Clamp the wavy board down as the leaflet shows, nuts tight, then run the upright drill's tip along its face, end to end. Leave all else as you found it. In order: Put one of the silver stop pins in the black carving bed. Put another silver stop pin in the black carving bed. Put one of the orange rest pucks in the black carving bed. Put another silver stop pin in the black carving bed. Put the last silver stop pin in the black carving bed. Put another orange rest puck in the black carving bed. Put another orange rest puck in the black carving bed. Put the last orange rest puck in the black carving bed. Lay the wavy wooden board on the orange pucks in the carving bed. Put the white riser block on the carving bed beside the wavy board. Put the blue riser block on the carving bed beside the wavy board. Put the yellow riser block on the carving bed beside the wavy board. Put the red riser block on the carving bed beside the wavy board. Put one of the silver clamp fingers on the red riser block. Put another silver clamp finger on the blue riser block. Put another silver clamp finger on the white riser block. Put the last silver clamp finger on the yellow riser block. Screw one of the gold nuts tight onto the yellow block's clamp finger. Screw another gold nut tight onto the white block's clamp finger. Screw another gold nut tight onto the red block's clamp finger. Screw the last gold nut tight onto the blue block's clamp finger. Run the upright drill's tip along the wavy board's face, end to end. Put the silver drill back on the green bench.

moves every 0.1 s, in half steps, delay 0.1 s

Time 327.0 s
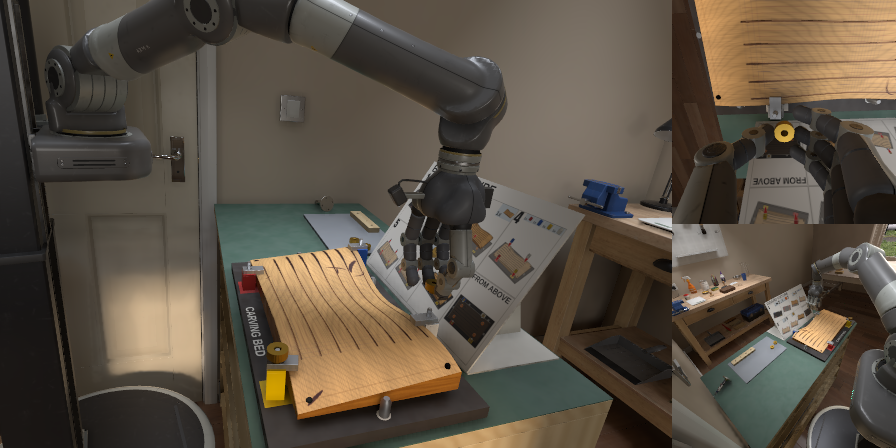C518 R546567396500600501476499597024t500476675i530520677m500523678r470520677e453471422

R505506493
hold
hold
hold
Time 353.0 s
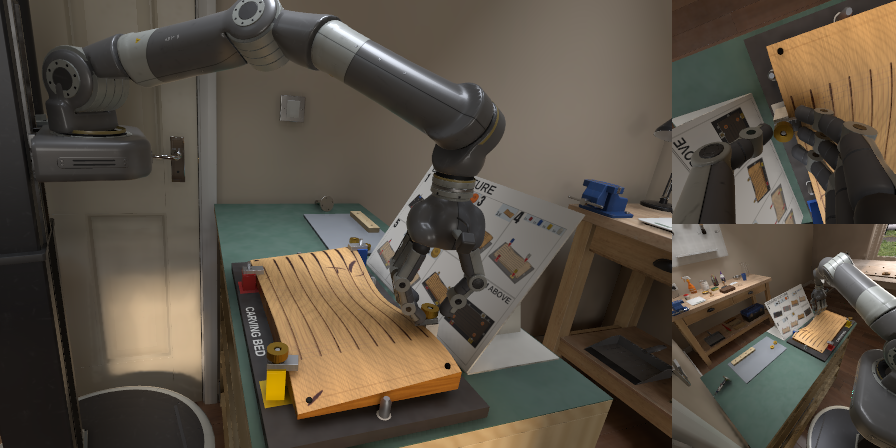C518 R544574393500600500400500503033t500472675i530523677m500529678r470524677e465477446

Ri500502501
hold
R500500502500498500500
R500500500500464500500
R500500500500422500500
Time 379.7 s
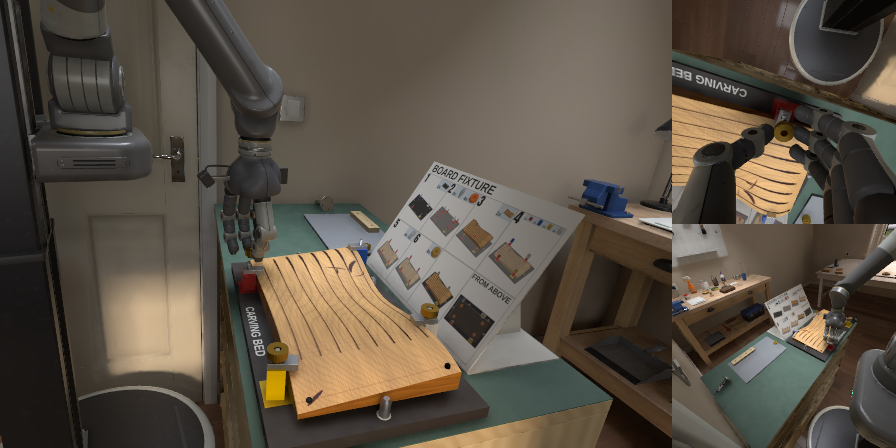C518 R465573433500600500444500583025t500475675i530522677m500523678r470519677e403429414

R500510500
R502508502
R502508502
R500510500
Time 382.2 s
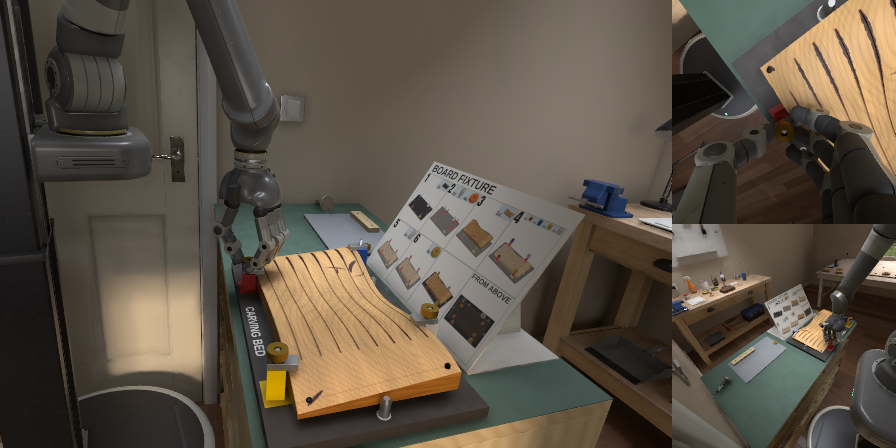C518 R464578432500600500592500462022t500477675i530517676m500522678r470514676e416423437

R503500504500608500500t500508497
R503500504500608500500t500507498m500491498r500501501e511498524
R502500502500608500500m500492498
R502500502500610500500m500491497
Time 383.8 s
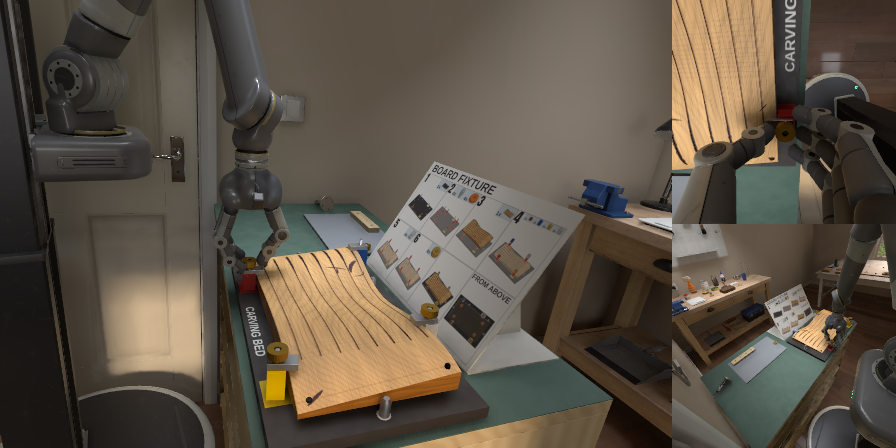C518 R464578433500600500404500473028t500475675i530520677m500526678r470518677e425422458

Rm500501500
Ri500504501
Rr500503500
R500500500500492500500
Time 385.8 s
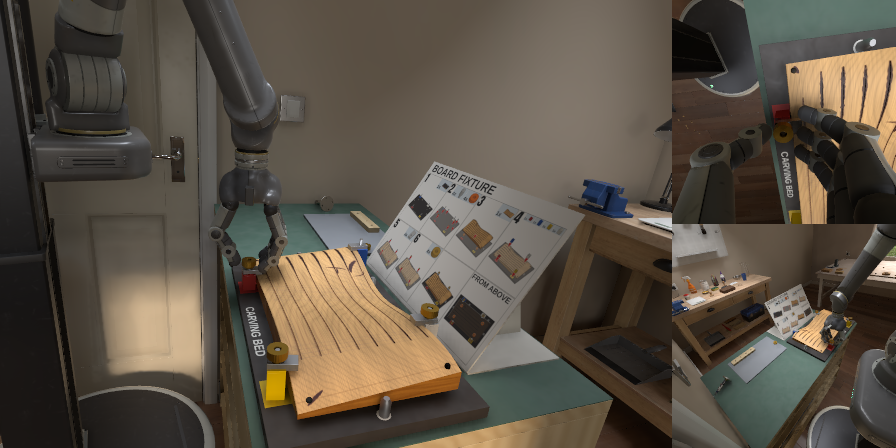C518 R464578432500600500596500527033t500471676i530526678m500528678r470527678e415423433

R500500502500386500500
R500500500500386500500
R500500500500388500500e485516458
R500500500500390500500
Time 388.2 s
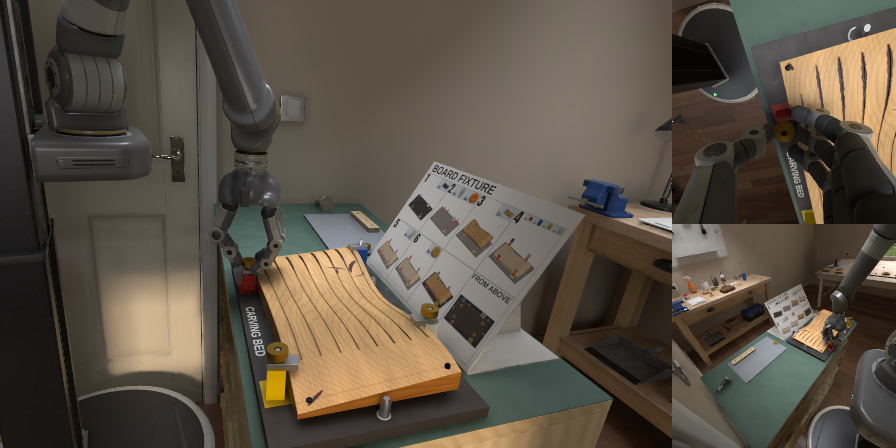C518 R464579432500600500600500493023t500476675i530518677m500523678r470518677e417423436

R503498505500616500500t500510497i500499500m500494499r500499500
R505500503500616500500
R504498499500616500500t500510497i500498500m500493498e510498531
R504498499498616498500t500509497i500499500m500492498r500499500
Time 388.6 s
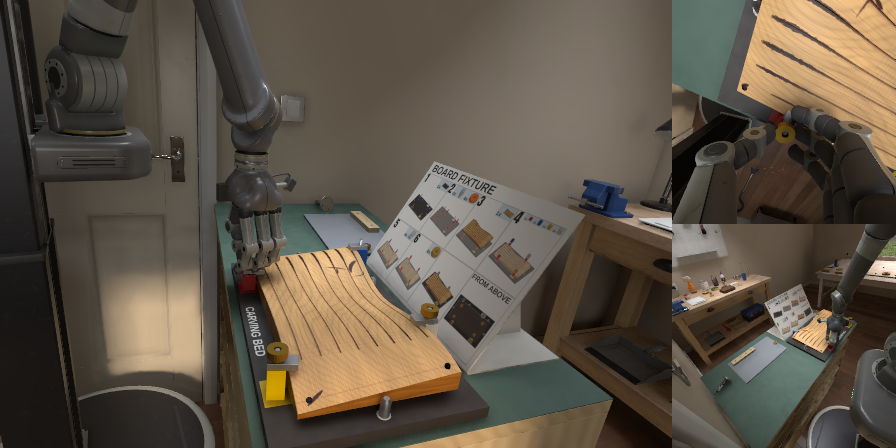C518 R464579432499600501558501419023t500477675i530517677m500523678r470517676e420422444

R504500499498616498500t500508497m500493498
R504498499500616500500t500507498i500501500r500501500
R502498498500616500500t500506498e512500528
R502500498500616500500t500505498m500494498
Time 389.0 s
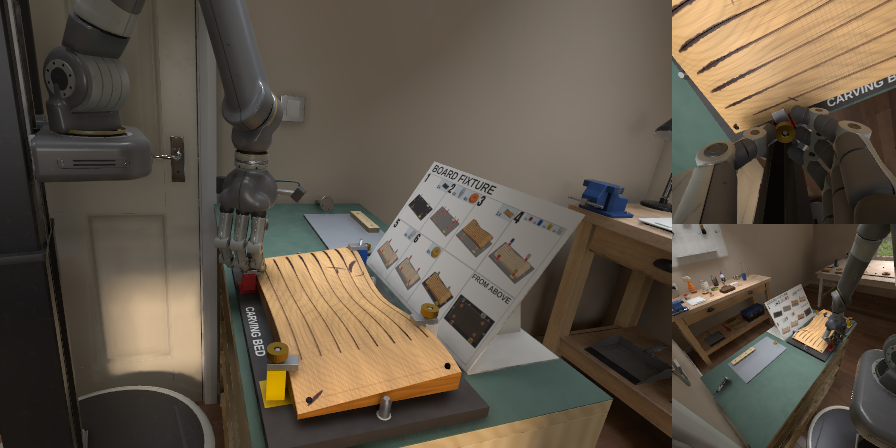C518 R464579433500600500474500403023t500477675i530517677m500524678r470517676e422422451

R502500500500616500500i500501500
R500498500500616500500
R500498500498600500500t500504499m500496499
R500498500498556500500t500501500m500499500
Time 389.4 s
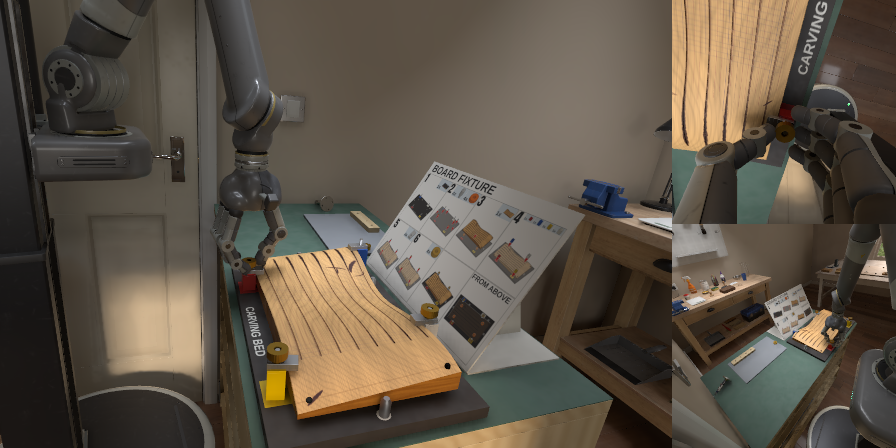C518 R464579433500600501414500450023t500477675i530518677m500524678r470518677e425423459

Rt500499500m500501500r500501500
Rt500497500i500502500m500502500r500503500
R498498500500500500500t500496500i500504500m500503500r500504500
Rt500496500i500504500m500504500r500504500
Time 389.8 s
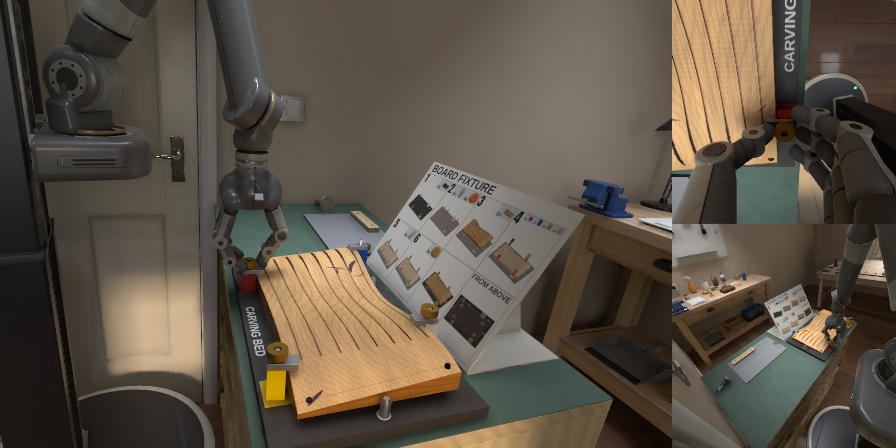C518 R464579432500600500404500473026t500475676i530518677m500525678r470519677e426423462

R500500500i500504500m500501500r500503500
Ri500505501r500504501
Rt500499500r500504501
Ri500504501
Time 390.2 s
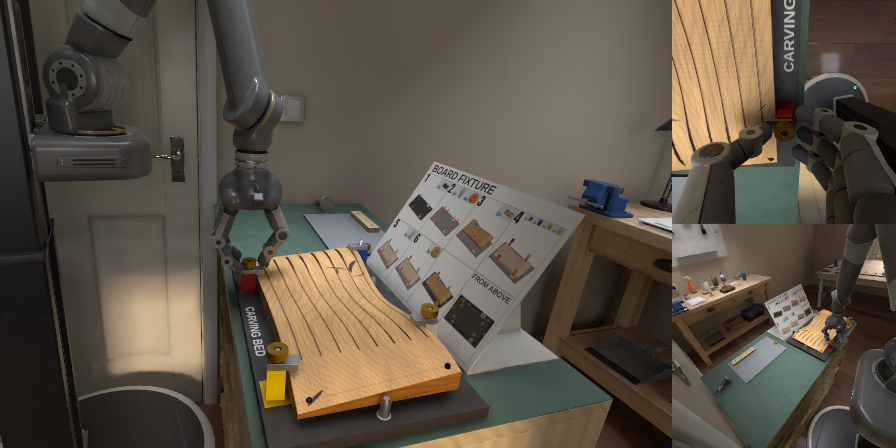C518 R464578432500600500404500473032t500472676i530523677m500527678r470523677e426423462

Rr500502501
hold
hold
R500500500500450500500
R500500500500402500500e484494461
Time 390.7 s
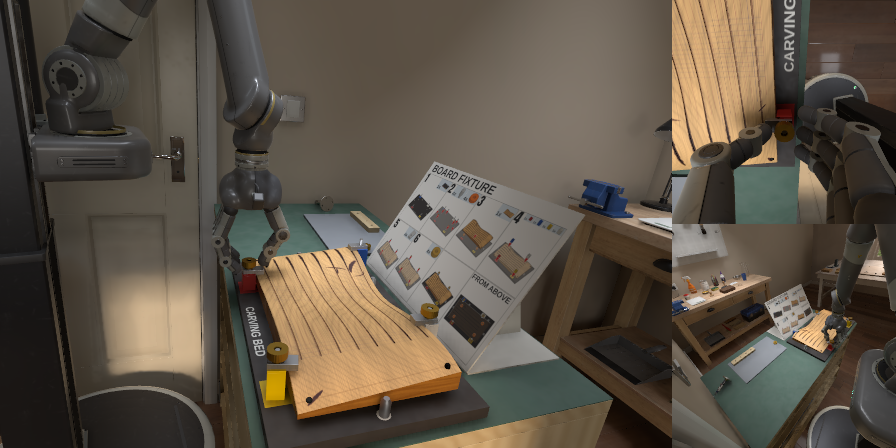C518 R464578433500600500405500468032t500471676i530527678m500527678r470527678e426423462

R500500498500386500500
R500500498502384500500
R500500500502384500500
R502498500500386500500
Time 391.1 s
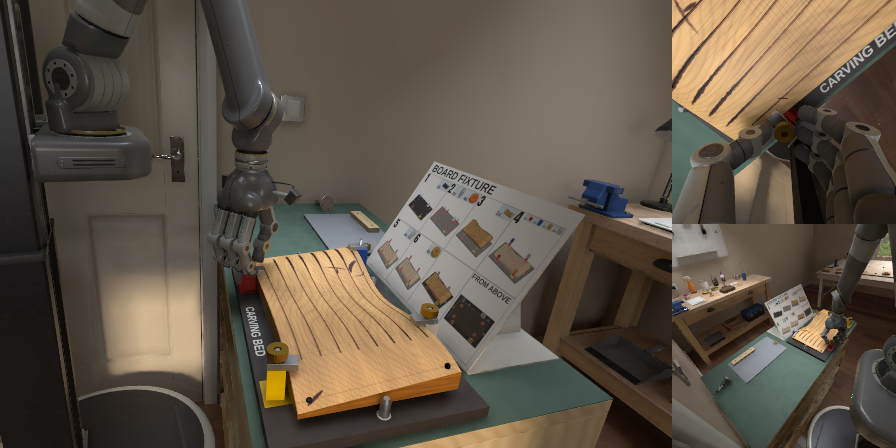C518 R464579432500600500464500407032t500471676i530527678m500527678r470527678e423422454

R502498500500386500500
R500500500500386500500
R500500500500386500500
R500500500500386500500e486502460
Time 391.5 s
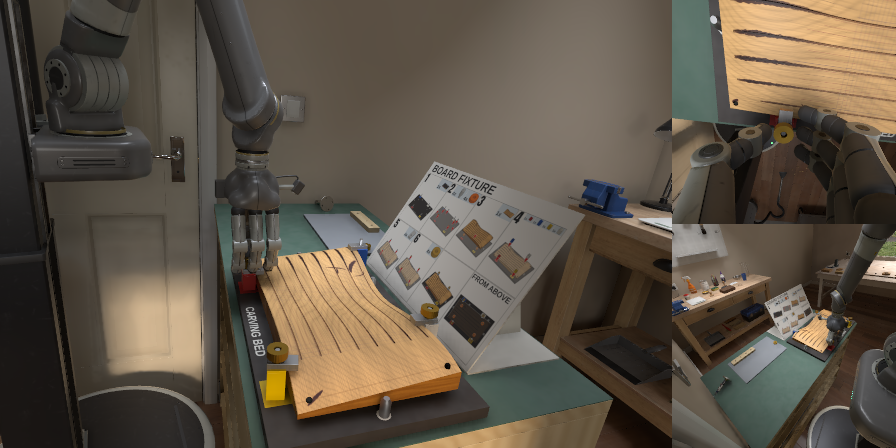C518 R464578432500600500549500413032t500471676i530527678m500527678r470527678e420422447

R500500500500386500500
R500500500502386500500
R500500502500386502500
R500500502500386500500
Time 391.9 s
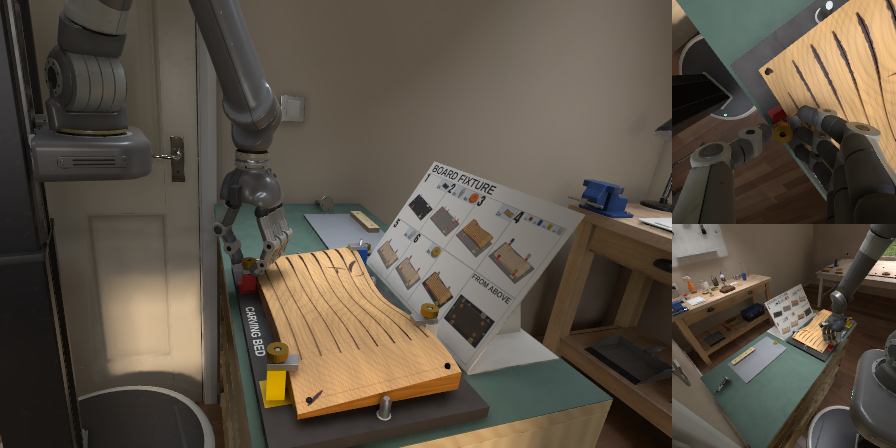C518 R464578432500600500598500482032t500471676i530527678m500527678r470527678e417422439

R500500502500386500500
R498500500500386500500
R498500500500386500500
R500500500500386500500e483512459
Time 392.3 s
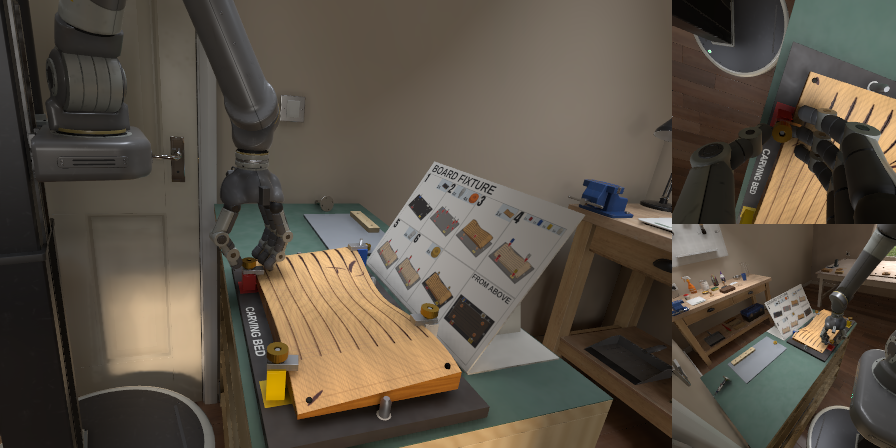C518 R464578433500600500576500565032t500471676i530527678m500527678r470527678e415424432

R500500500500388500500
R500502498500390500500
R500502500500390500500
R498500500500390500500t500503500i500498501m500497500r500497500
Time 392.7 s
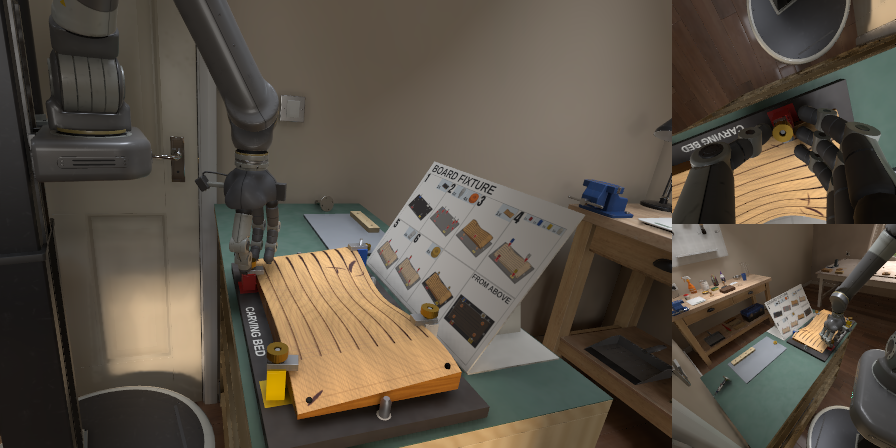C518 R464579433500600500500500600033t500471676i530527678m500527678r470527678e411426424

R498500500500392500500t500505500i500496501m500494500r500495500
R498500500500396500500t500505500i500495500r500495500e486516464
R500500500500424500500t500501500i500499500m500499500r500499500
R500500500500468500500t500504498i500499499m500499499r500500499
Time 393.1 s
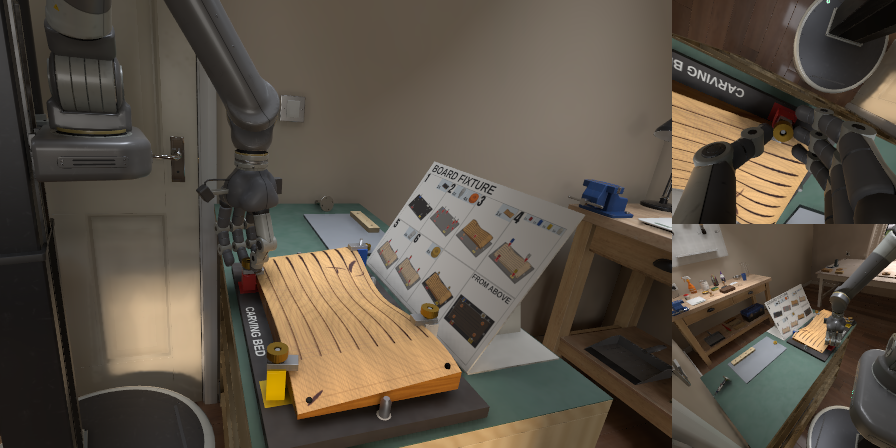C518 R464578433500600500434500575026t500474676i530524679m500523679r470523678e408429416

R500500502500522500500t500508497i500497499m500497498r500498499
R500500502500572500500t500511496i500496498m500495498r500496498
R500500500500600500500
R498500500500608500500t500510497i500496499m500494498r500496499
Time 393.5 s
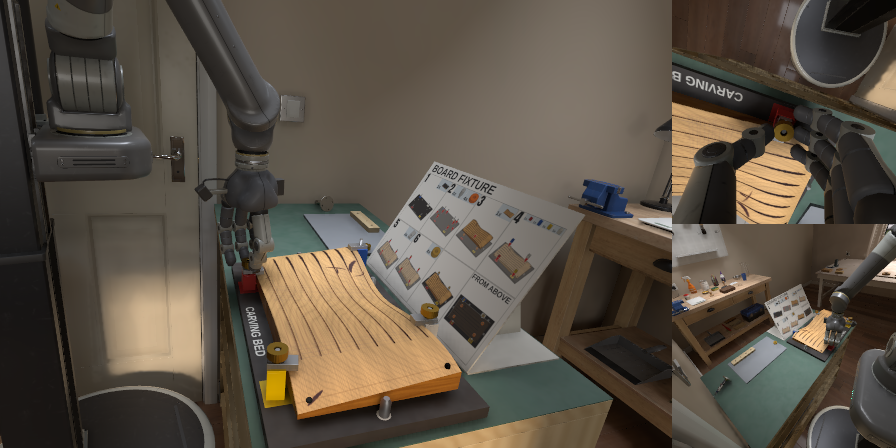C518 R464579433500600500450500587023t500476675i530520677m500523678r470520677e409429417

R498500502500610500500e513488532
R498498502500612502500m500493498
R499498504500612502500t500510497
R499500504500614500500r500499500
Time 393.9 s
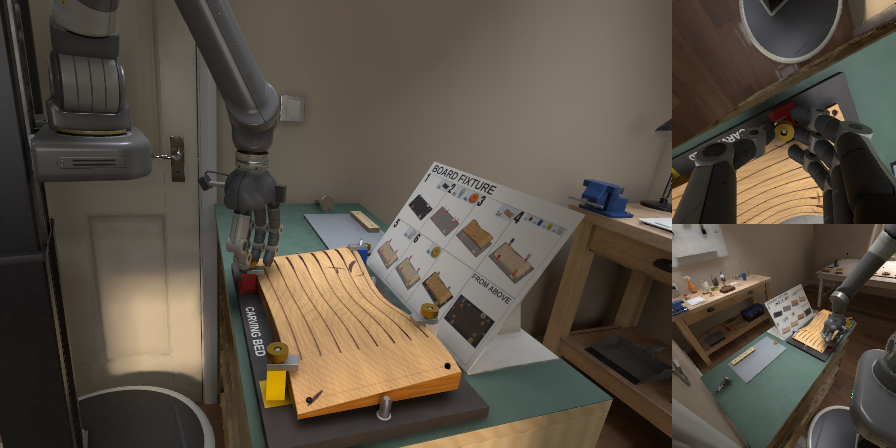C518 R464579432500600500531500595023t500476675i530517676m500523678r470517676e412426424

R499498504500616500500
R501498504500616500500
R501500504500616500500e513492534
R501498504500616500500
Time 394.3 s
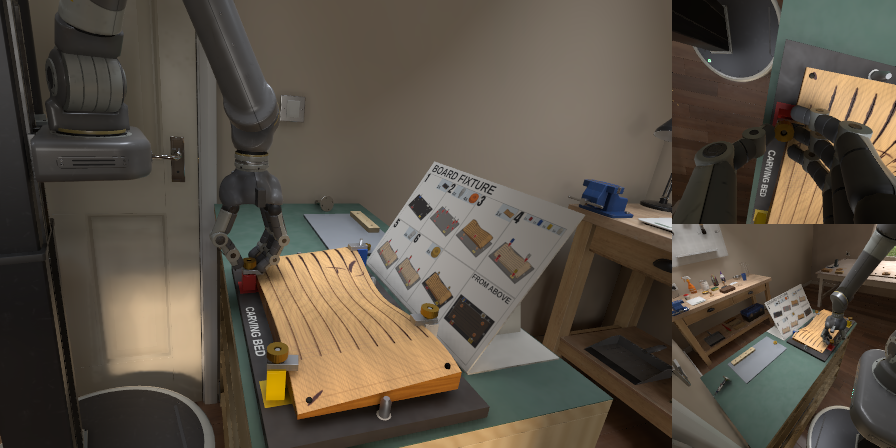C518 R464579432500600500593500537023t500476675i530517676m500522678r470517676e415424432

R503498504500616500500
R505500503500616500500t500509497
R505498503500616500500
R505498503500618500500r500501500e511496532
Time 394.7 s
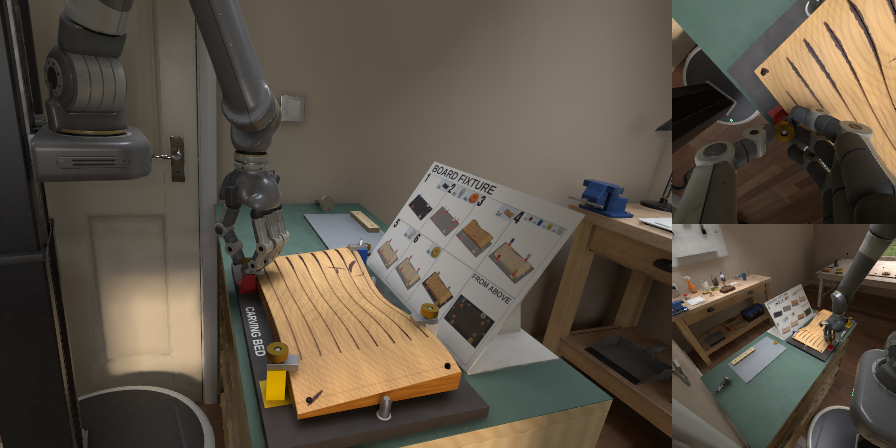C518 R464579432500600500588501452023t500477675i530517676m500523678r470516676e418423440

R504498501498618500500
R504498501498616498500t500508497
R504498501500616498500
R504498499500616500500
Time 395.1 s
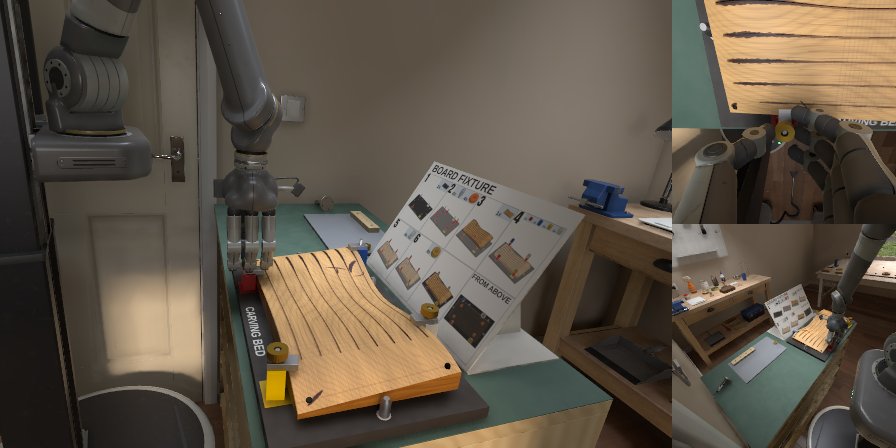C518 R464579432500600500528500404023t500477675i530517676m500523678r470517676e421422447

R504498499500616500500e512500530
R504498499498616500500t500509497m500492498r500499500
R502498498498616500500m500491498
R502498498500618498500
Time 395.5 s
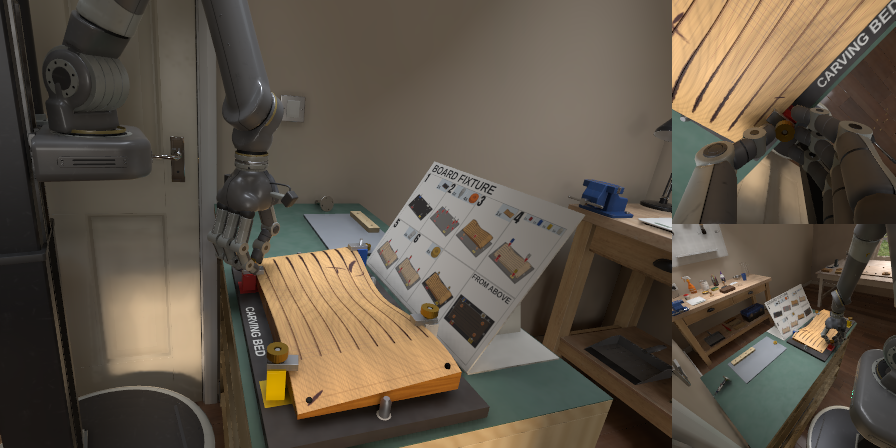C518 R464579433499600500436500424023t500477675i530517676m500523678r470517676e424422454

R502498498500602498500t500506498m500494499
R500498498500558500500t500501500m500499500
Rt500499500i500501500m500501500r500502500
R500498498t500497500i500503500m500502500r500503500
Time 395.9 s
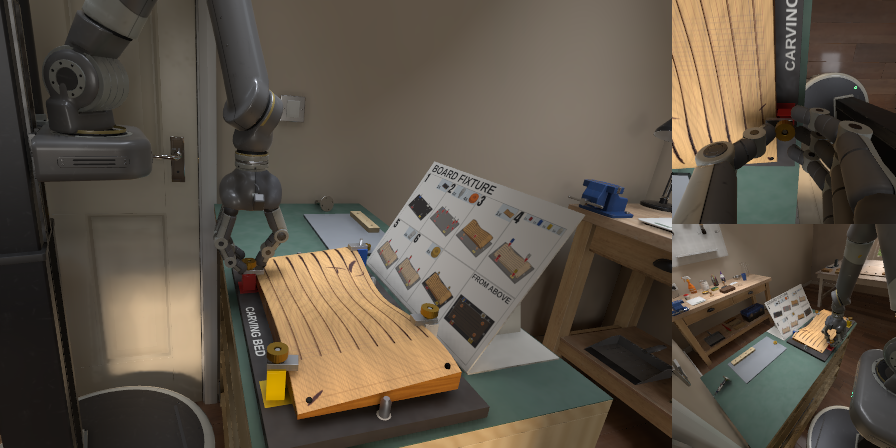C518 R464579433500600501404500473024t500476676i530517676m500524679r470517676e426423461

Rt500497499i500504500m500504499r500505500
Rt500497499i500504500
Rm500501500
Rt500498500i500504501r500503501
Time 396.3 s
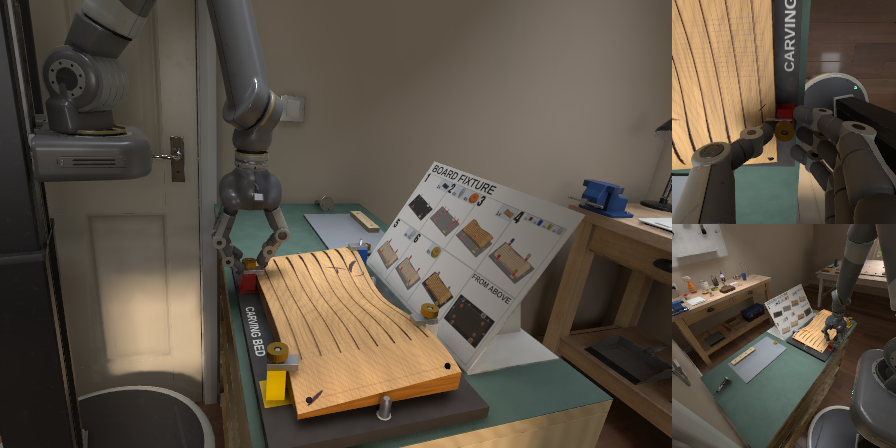C518 R464578432500600500404500473030t500474675i530521676m500527678r470521676e426423461

Ri500504501r500504501
Rt500499501i500504502r500504502
R500500500500486500500t500499501i500503501r500504501
R500500500500442500500e489496476
R500498498500402500500
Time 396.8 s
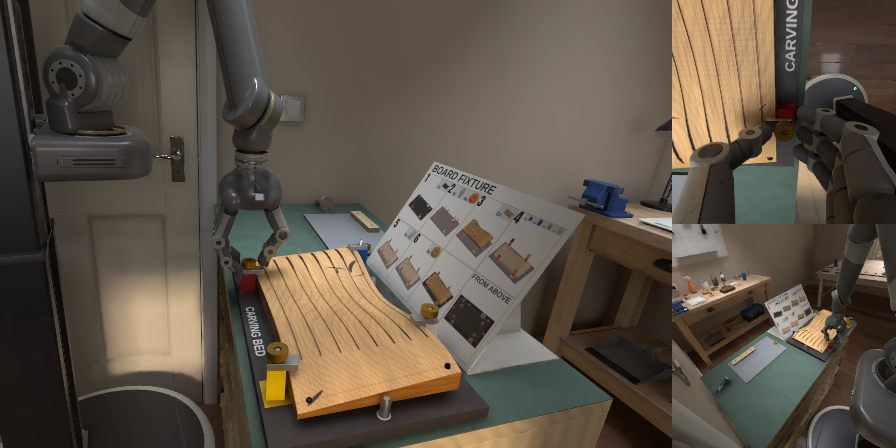C518 R464579433500600500404500471032t500472675i530525678m500527678r470525678e426423461

R500498498500386500500i500501500
R500500500500384500500
R502500502500386500500
R502500500500386500500
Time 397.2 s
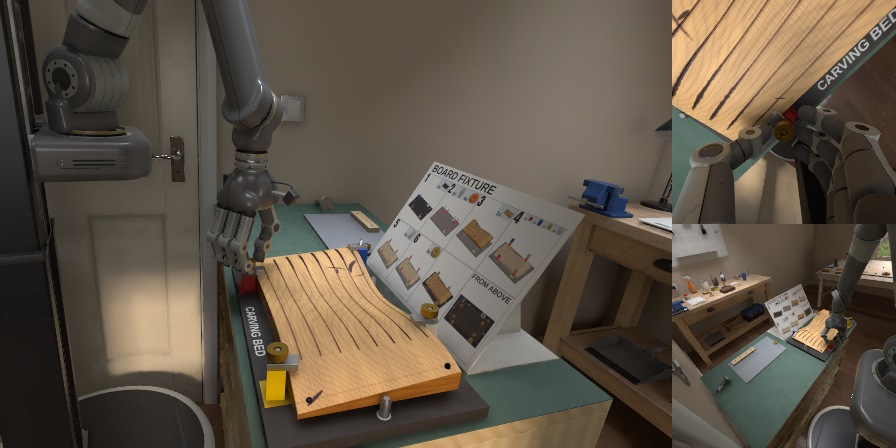C518 R464578432500600500458500409032t500471676i530527678m500527678r470527678e423422454

R500500500500386500500e485500458
R500500500502386500500
R500500500502386500500
R500500500500386500500
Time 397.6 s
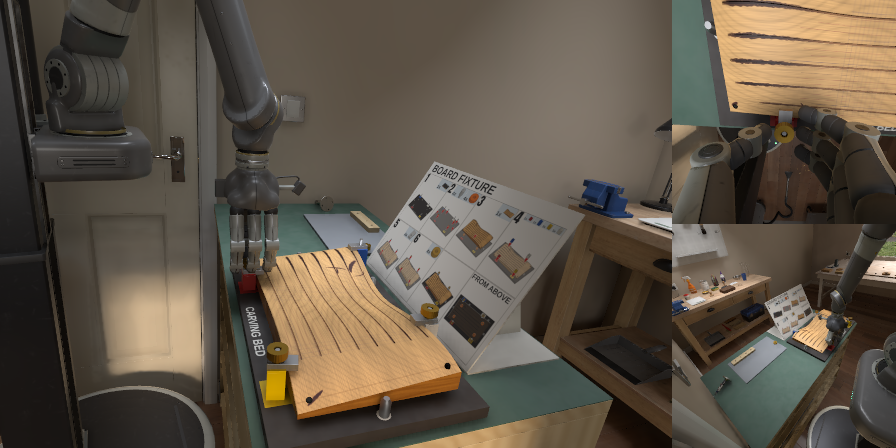C518 R464578432500600500543500410032t500471676i530527678m500527678r470527678e420422445

R500500502500386500500
R500500502500386500500
R500500500500386500500
R500500500500386502500
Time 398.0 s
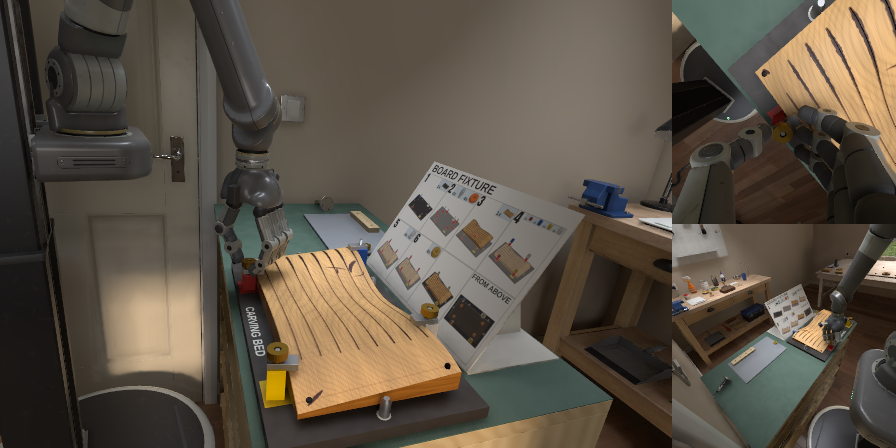C518 R464578433500600500594500466032t500471676i530527678m500527678r470527678e417422439

R500500500500386502500
R500500500500386500500e483510459
R498500500500386500500
R498500500500386500500
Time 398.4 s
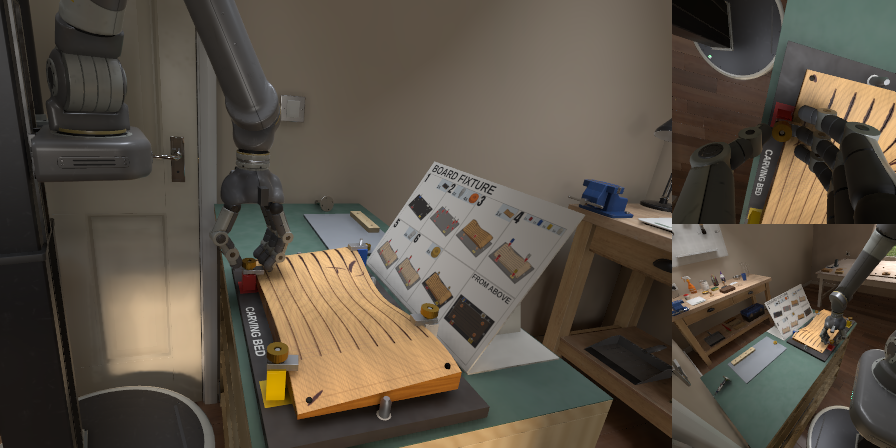C518 R464578433500600500580500560032t500471676i530527678m500527678r470527678e414424431

R500500502500386500500
R500502500500386500500
R498502498500388500500
R498502500500390500500t500505500i500495500m500494500r500496500
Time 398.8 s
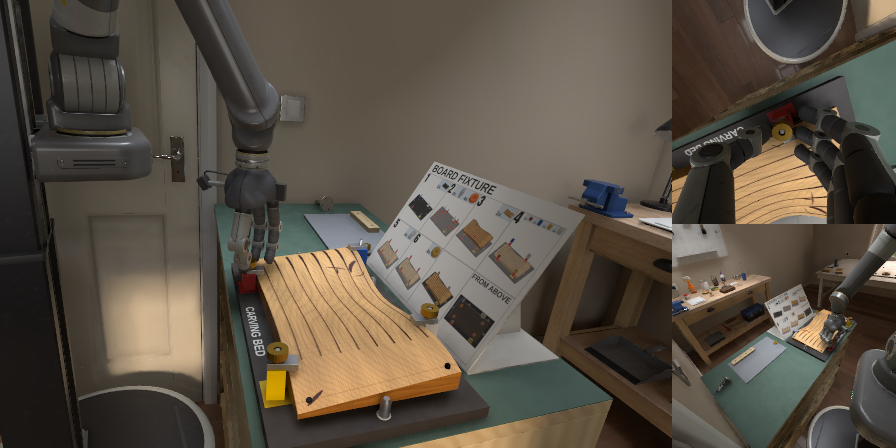C518 R464578433500600500515500599032t500471676i530527678m500527678r470527678e411426423

R500502500500392500500
R500502500500400500500t500505500i500495500m500494500r500496500e488518462
R500500500500436500500t500499500i500496500r500496500
R500500500500478500500t500502499i500499500m500498499r500500501
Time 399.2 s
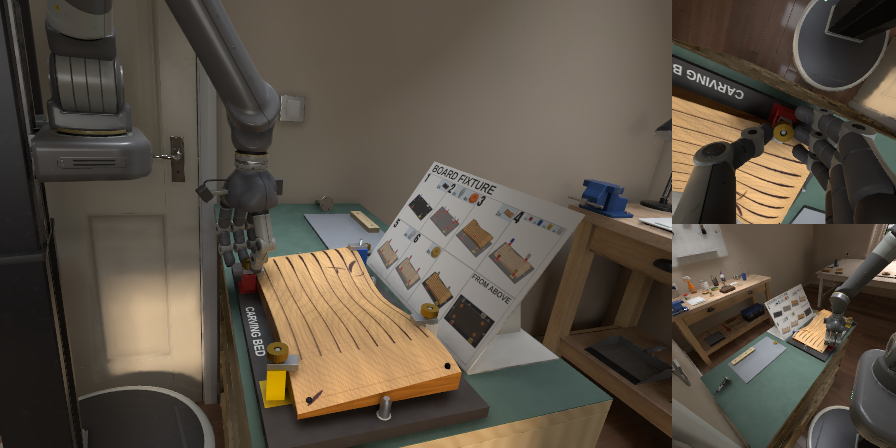C518 R464579433500600500437500578025t500474676i530523678m500523679r470524678e408430416

Rt500507498i500498499m500495498r500499500
Rt500509497i500498499m500494498r500498499
R500500500500506500500t500507498m500496499r500498499
R500498500500540500500m500495498
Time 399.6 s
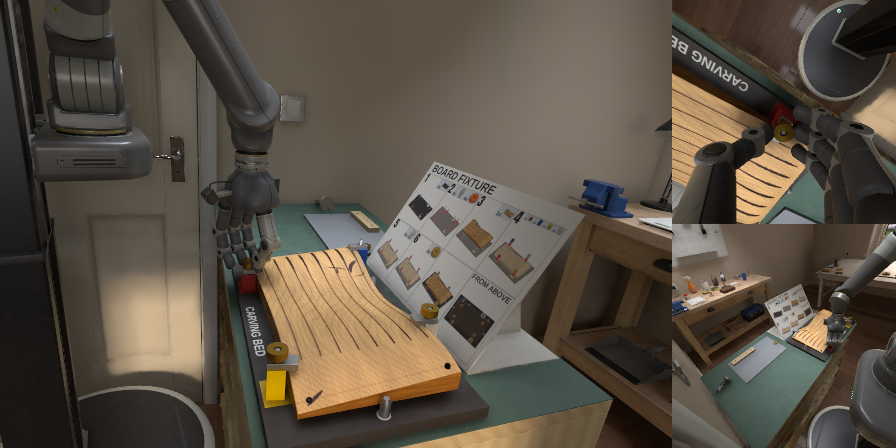C518 R464579433500600500423500564024t500475676i530520678m500522678r470522678e408430414

R498498502500582500500t500507498i500498500m500493498r500499500
R498500502500604500500t500508498r500498500
R500500502500610500500t500510497i500497499m500492498r500497499
R500498502500610500500t500512496i500497499m500491498r500497499
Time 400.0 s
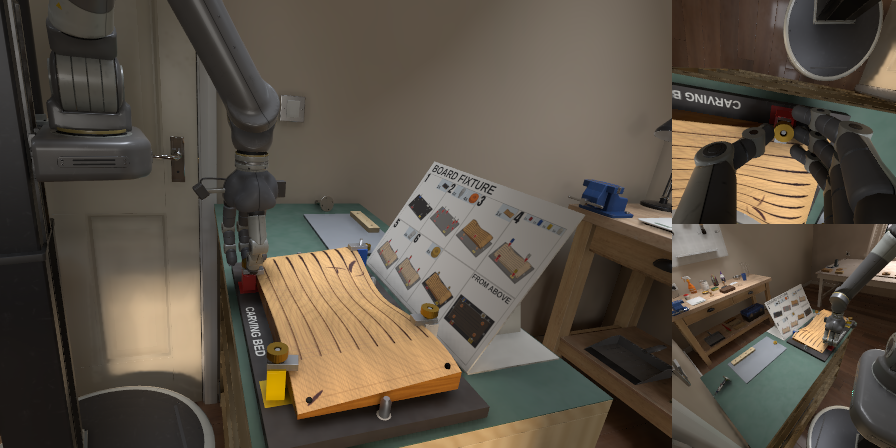C518 R464579433500600500466500594023t500476676i530518677m500522678r470520677e410428419

R500498502500610500500t500513495m500491497r500497499
R500500502500610500500t500515495i500497499m500489497r500497499e510492529
R501498504500614500500t500514495
R501498504500616500500t500513496i500499500m500490497r500499500
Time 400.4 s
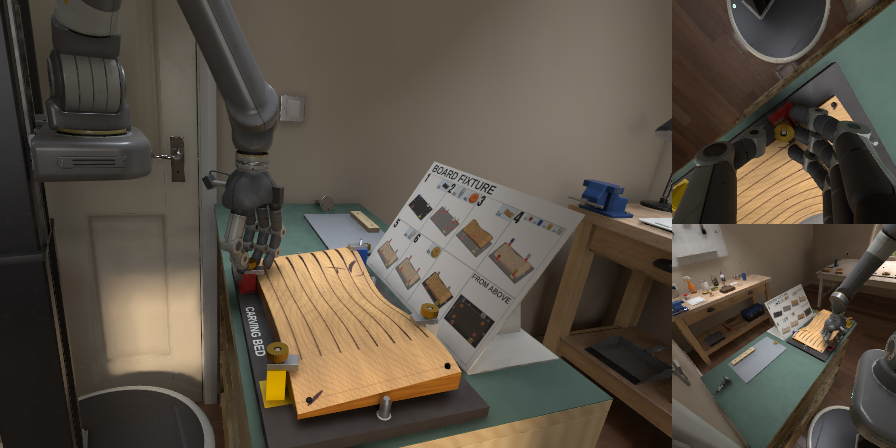C518 R464579432500600500547500588022t500477676i530516676m500522679r470517676e413425427

R503500504500616500500t500511496m500490497
R507500496500616498500t500510497i500501501m500490497r500501501
R510498488498616498500i500501500m500491497
R508498480498618500500t500499501i500505502m500496499r500503502
